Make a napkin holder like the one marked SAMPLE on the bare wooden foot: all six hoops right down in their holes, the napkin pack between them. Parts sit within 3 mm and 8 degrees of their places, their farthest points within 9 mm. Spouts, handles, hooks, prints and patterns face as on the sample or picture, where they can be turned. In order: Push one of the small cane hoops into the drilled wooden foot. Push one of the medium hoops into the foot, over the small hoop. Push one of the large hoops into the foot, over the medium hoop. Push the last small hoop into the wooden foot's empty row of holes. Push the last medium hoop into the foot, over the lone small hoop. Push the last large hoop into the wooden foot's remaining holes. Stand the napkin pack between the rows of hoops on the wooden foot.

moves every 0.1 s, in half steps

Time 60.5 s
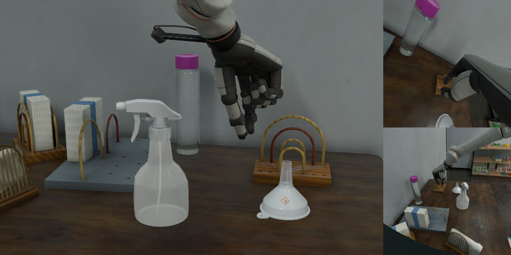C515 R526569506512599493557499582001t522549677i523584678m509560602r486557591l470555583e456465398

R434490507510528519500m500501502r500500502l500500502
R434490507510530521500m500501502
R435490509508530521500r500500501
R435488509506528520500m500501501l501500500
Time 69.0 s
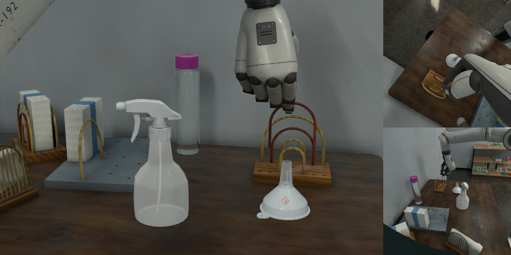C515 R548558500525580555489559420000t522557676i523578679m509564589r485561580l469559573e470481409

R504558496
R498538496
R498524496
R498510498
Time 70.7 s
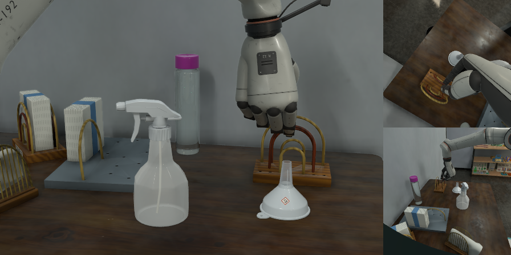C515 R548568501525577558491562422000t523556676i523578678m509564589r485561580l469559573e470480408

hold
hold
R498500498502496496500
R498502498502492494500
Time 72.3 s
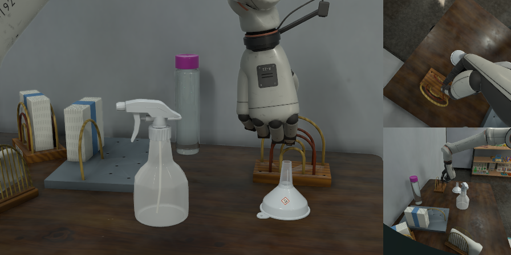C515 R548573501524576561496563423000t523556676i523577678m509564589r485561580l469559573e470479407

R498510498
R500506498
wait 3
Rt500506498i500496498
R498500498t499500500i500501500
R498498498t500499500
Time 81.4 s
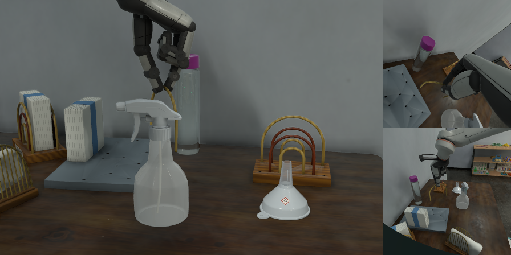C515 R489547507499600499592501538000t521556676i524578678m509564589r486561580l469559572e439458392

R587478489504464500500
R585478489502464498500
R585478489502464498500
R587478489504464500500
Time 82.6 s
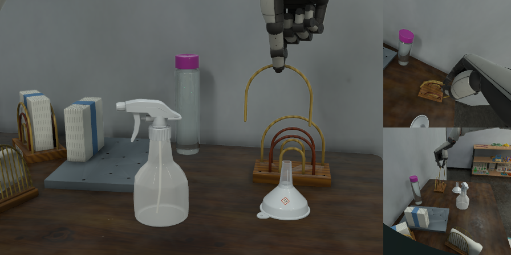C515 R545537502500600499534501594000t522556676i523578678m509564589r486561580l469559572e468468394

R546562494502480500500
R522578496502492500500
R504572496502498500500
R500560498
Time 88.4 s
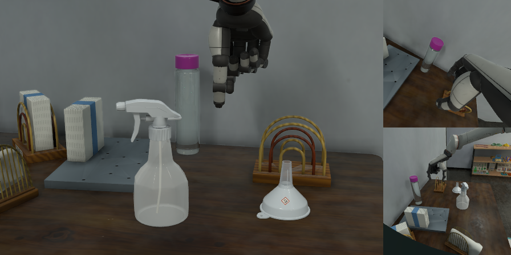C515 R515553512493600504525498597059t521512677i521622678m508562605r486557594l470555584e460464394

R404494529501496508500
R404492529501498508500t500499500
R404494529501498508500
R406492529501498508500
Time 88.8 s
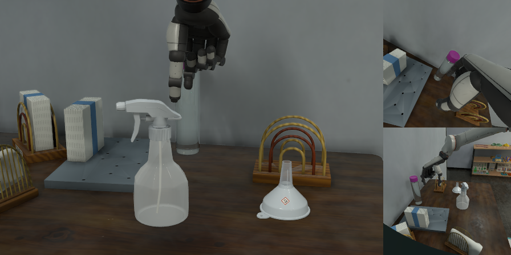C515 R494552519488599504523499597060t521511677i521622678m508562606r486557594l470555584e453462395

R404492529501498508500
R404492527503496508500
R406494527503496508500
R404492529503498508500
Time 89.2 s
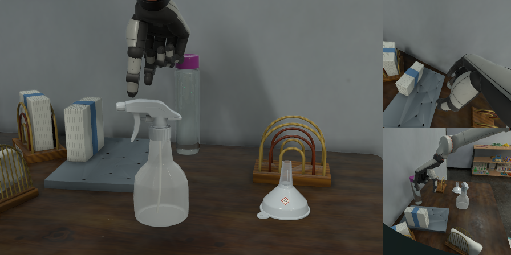C515 R472551526482598504521500598060t521510677i521622678m508562606r486557594l470555584e447462396

R406492529503498508500
R406492529501498508500
R410496529501498508500
R418500524502498506500
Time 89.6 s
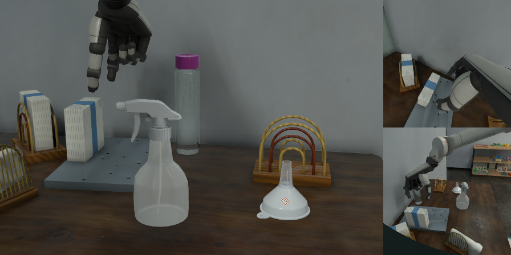C515 R452550533477597504520500598060t521510677i521622678m508562606r486557594l470555584e442462399

R433506519502498506500
R449512514502498506500
R472516506
R490514501
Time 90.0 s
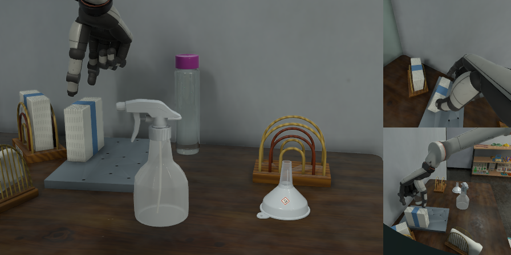C515 R442553536475597505519500598060t521510677i521622678m508562606r486557594l470555584e439463402

R500508498
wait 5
R502498496
hold
hold
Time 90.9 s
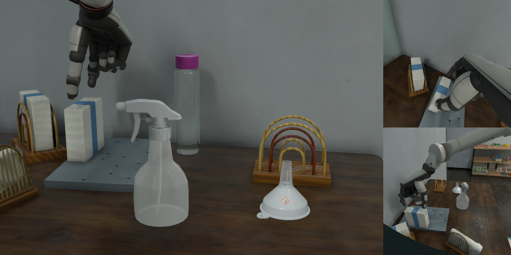C515 R442554536475597505519500598060t521510677i521622678m508562606r486557594l470555584e439464402

hold
Ri500502500m500500501
Rt500494501i503508501m499501516
Rt500485501i507515501m498514544
Rt500479499i508521499m499554564
Rt500482497i508513499m501581549
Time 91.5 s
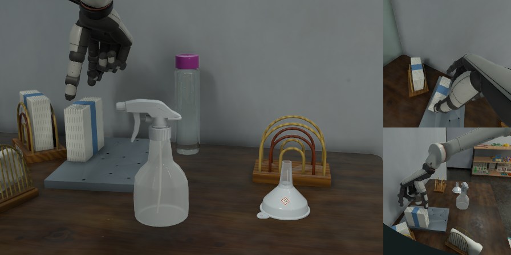C515 R442554536475597505519500598094t521495677i528639679m506581657r486557594l470555584e439464402

Ri505508499m502557521
Rt500495499i503504499m502531502
Rm501513500
hold
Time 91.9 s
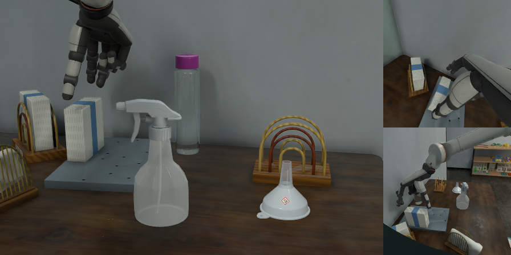C515 R442554536475597505519500598136t521484675i533648677m509646678r486557594l470555584e439464402

hold
R502504496t500504501i500497501m500497500
R500514496
R500528496
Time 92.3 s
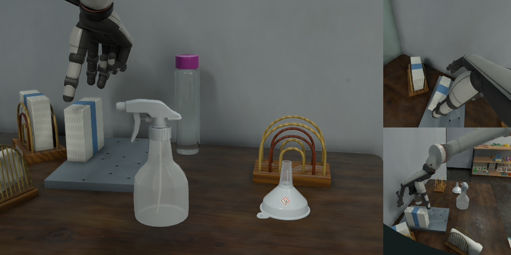C515 R442555536475597505519500598136t521487676i534646678m509647678r486557594l470555584e439464402

R500540498
R502544498
R500540496
R500530496
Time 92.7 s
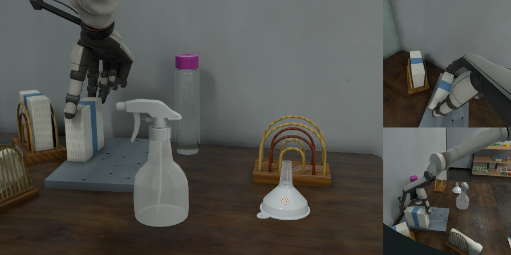C515 R442565536475597505519500598136t521488676i534645678m509646678r486557594l470555584e440466405

R500520498
R502506498
hold
hold
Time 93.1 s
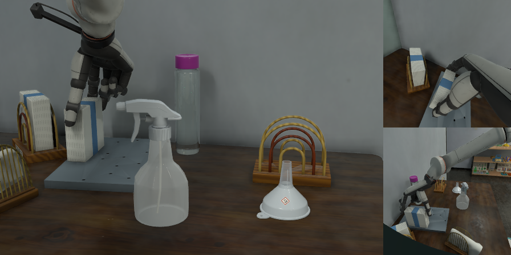C515 R442568536475597505519500598136t521488676i534645678m509646678r486557594l470555584e440466406

hold
R498500498t500505501i500497500m500498500
R498502498t500511501i500491500m500492500
Rt500506500i500489500m500489500
Rt500503500i500496500m500490500
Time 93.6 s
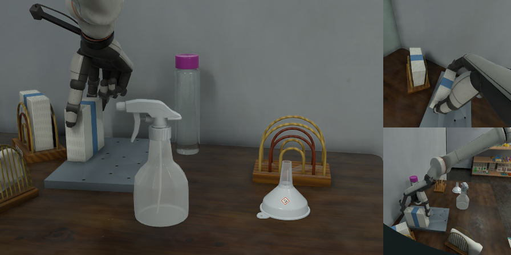C515 R442568536475597505519500598119t521497677i533636678m509638678r486557594l470555584e440467406

R500498496t500504500i500497500m500495500
Rt500504501m500501500
R500498498t500507501i500496500m500499500r500500497l501500498
Rt500510501i500495501m500496500r500500496l501501496
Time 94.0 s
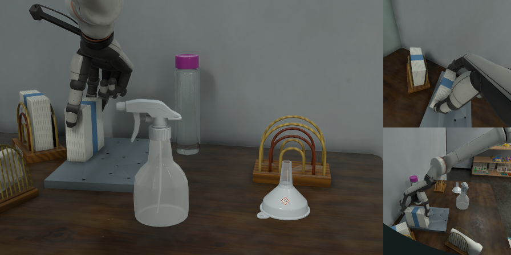C515 R442568536475597505519500598112t521500677i533633678m509635678r486557593l470555584e440467406

Rr500500496
Rt500507500i500496500m500496500r500500496l501501496
Rr499500496l501501497
Rt500503500r499500496l500501497
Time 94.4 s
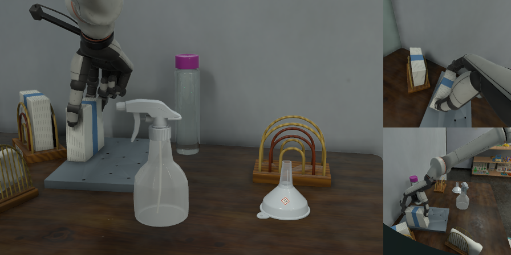C515 R442568536475597505519500598102t522506678i533629678m509631678r486557587l470557578e440467406

R502490498t500502500i500498500m500498500r500501496l500501497
R506482496500502500500t500500499l500501497
R517476491500508500500t500499500i500499500m500499500r500502498l500500499
R531474484498514498500r499501501l500499502
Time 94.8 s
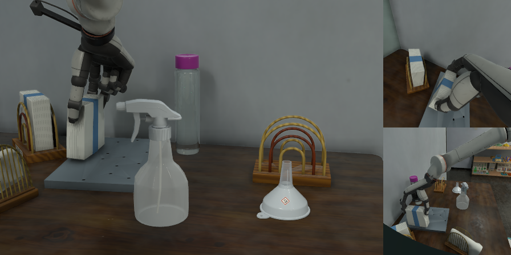C515 R443566536475597506521500598103t522505677i534628678m509630678r486558583l470558575e440465404

R550474476498520496500t500501500i500499500r500500503l501499503
R564474471498526496500r500499504l501499503
R576472466496532496500t500501500r500499504l501499503
R579470464496534494500l500499503
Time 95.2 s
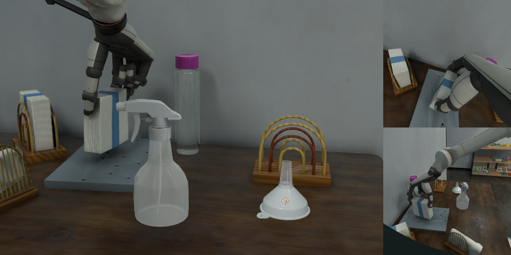C515 R457561530478597508540501592104t521504677i534628678m509630678r486558588l470556579e441461398

R579470464496534494500r500500502
R579472464498534494500t500501500r500500502l500500502
R584472465498536494500
R584472465498536494500l501500501
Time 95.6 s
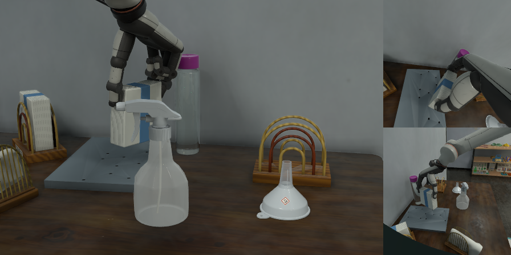C515 R475555523483598512563501578105t521503677i534628678m509630678r486558590l469556582e442458392

R584470469498534496500r500500501
R584472471498534496500
R584472475498536496500
R586470475500536496500
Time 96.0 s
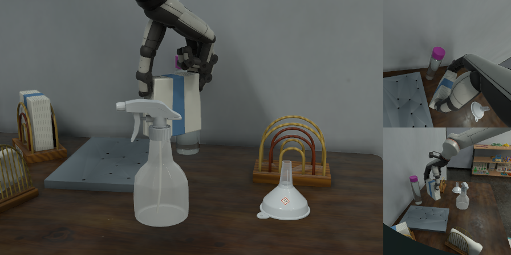C515 R493549517488598515581501558105t521503677i534628678m509630678r486558591l470556582e444458390

R587472477500534496500l500500501
R587472479500536496500
R587472481502536498500
R589472483502536498500
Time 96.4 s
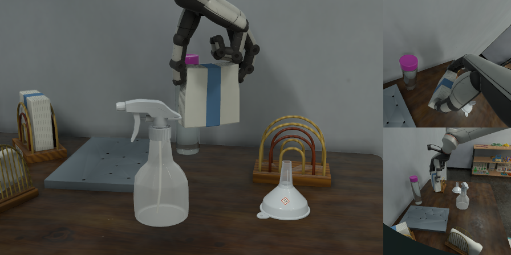C515 R512543513494598519594499535105t521503677i534628678m509630678r486558591l470556583e447459392

R589472485502536498500
R589474485502536498500
R589472485504534498500
R587472485504534500500
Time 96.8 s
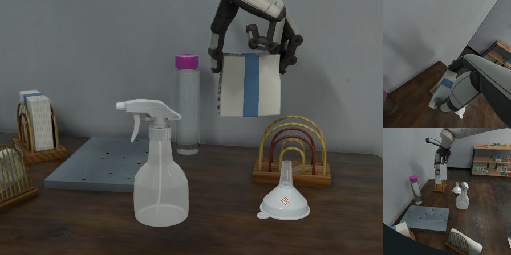C515 R532538510499598522600499509105t521503677i534628678m509630678r486558591l470556583e453463397

R585476485504534500500
R577482488504532500500
R563492489504526500500
R550502492502520498500
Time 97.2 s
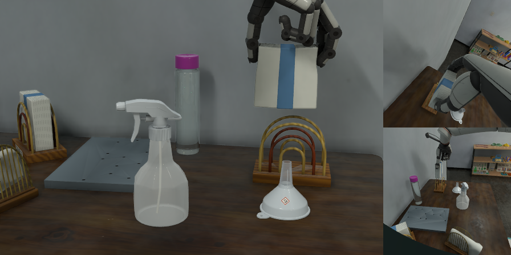C515 R549534508504597525599500485105t521503677i534628678m509630678r486558591l470556583e460470403

R528512494502510498500
R510514497
R502506498
R498500498500502500500
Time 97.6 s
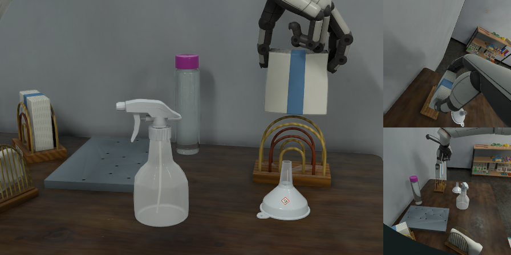C515 R553536508505597526598500481105t521503677i534628678m509630678r486558591l470556583e462472404

hold
hold
R500498498
hold
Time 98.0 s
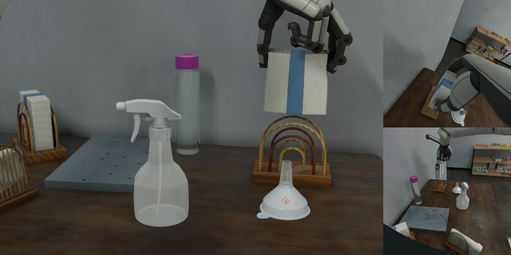C515 R553537508505597525598500480105t521503677i534628678m509630678r486558591l470556583e462472405

hold
hold
R500502498498498500500
R500506498
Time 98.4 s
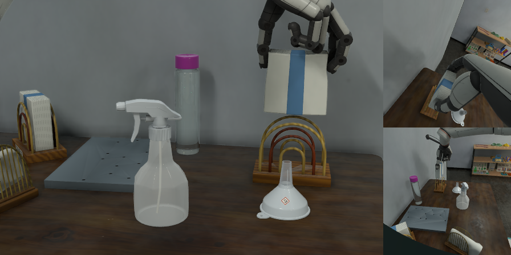C515 R553537507505597525598500481105t521503677i534628678m509630678r486558591l470556583e462472405

R500508498498498500500
R500508498498496500500
R500510498
R500512498
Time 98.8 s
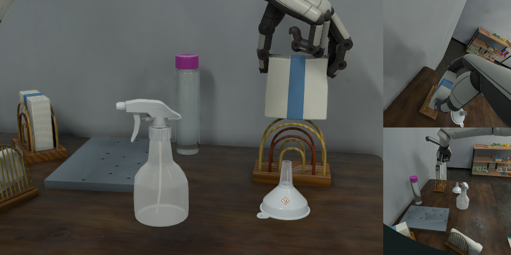C515 R553539508505597523598500483105t521503677i534628678m509630678r486558591l470556583e462473405

R500514498
R500512498
hold
hold
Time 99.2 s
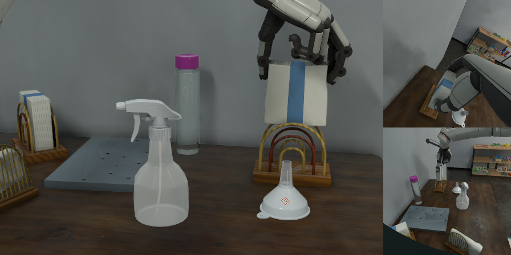C515 R553542508505597523598500483105t521503677i534628678m509630678r486558591l470556583e463473405

hold
hold
R498498498
hold
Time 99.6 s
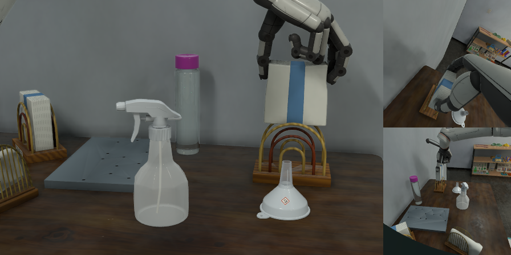C515 R553542508505597524598500483105t521503677i534628678m509630678r486558591l470556583e463473405

hold
hold
R500506498
R500516498498500500500
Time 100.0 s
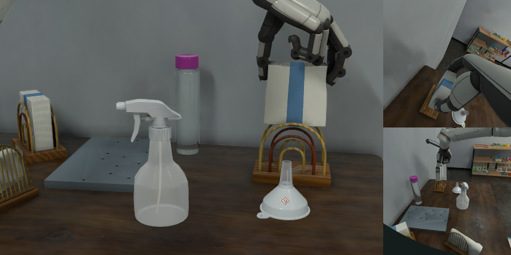C515 R553543508505597523598500483105t521503677i534628678m509630678r486558591l470556583e463473405

R500532498
R498544498
R498554498500502500500
R500558498
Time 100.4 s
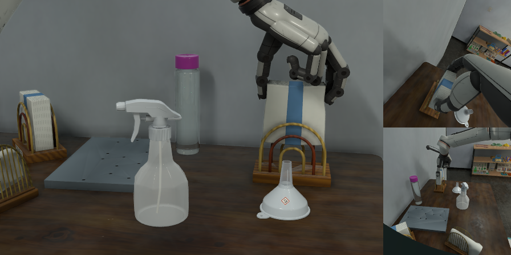C515 R553554508505597522598500482105t521503677i534628678m509630678r486558591l470556583e463475407

R500558498
R500550498500500500500
R500536496
R500520496
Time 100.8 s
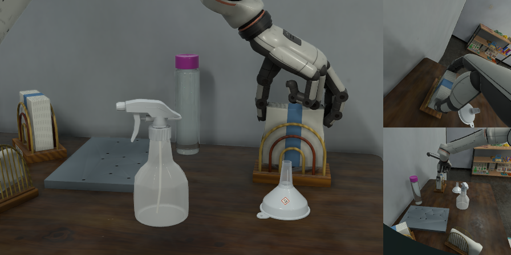C515 R553564508504597522598500482105t521503677i534628678m509630678r486558591l470556583e464477409

R500508498
hold
hold
hold
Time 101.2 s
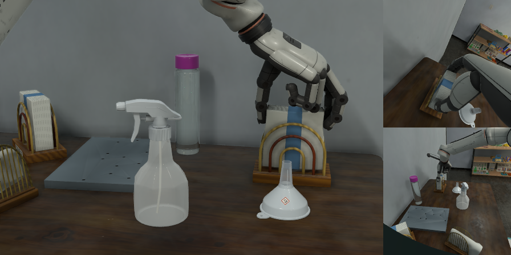C515 R553565508504597522598500482105t521503677i534628678m509630678r486558591l470556583e465477409

hold
hold
R498500498
R498504498
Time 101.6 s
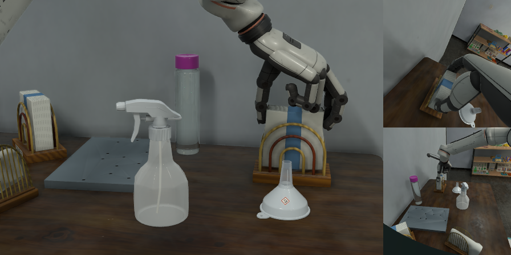C515 R553565508504597522598500482105t521503677i534628678m509630678r486558591l470556583e465477409

R500506498
R500506498
hold
hold
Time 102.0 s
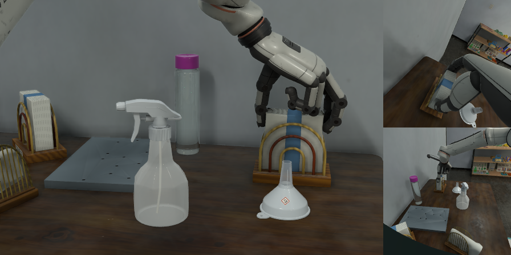C515 R553567508504597522598500482105t521503677i534628678m509630678r486558591l470556583e465478409

hold
R500498498t500499500i500502500m500501500r500500501
R500500498t500492500i500509501m500508500
Rt500485499i500517500m500516500r500499502l501500501
Rt500485498i500516498m500516499
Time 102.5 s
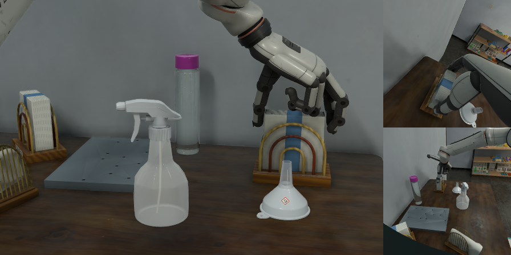C515 R553567508504597522598500482132t521490676i534644679m509643678r486557593l470556584e465478410

R500498498i500509498l500500501
hold
R500490498m500501500
R500480498
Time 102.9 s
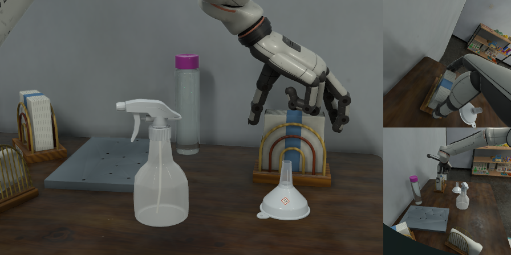C515 R553566508504597522598500482136t521485675i534649677m509649677r486557594l469556584e465478409

R500462498
R500446498
R500430498
R500426498
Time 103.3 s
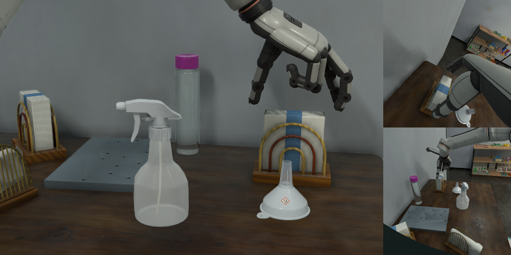C515 R553554508505597522598500482136t521485675i534649677m509649677r486557594l469556584e464476408

R500430498
R500440500
R500460500
R500474498
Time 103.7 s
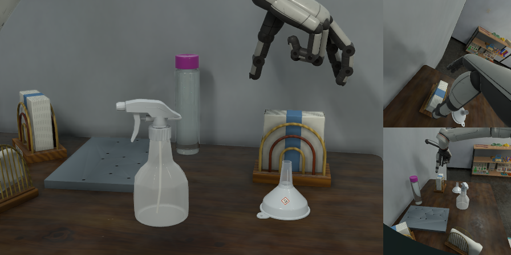C515 R553542508504597522598500482136t521485675i534649677m509649677r486557594l469556584e463474407

hold
R500494498
hold
hold
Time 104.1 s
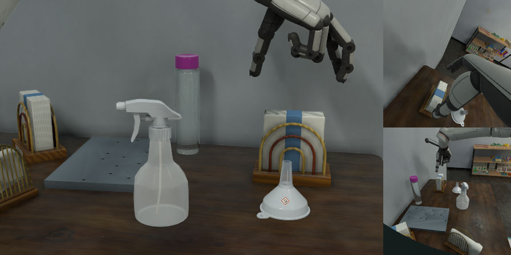C515 R553542508504597522598500482136t521485675i534649677m509649677r486557594l469556584e463474407

hold
hold
hold
hold
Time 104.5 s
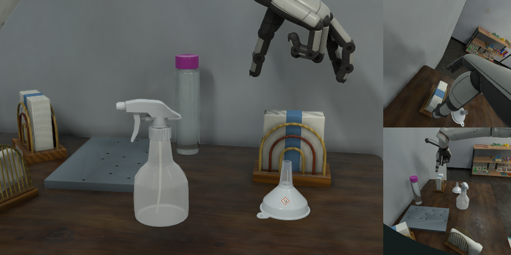C515 R553542508504597522598500482136t521485675i534649677m509649677r486557594l469556584e463474407

done
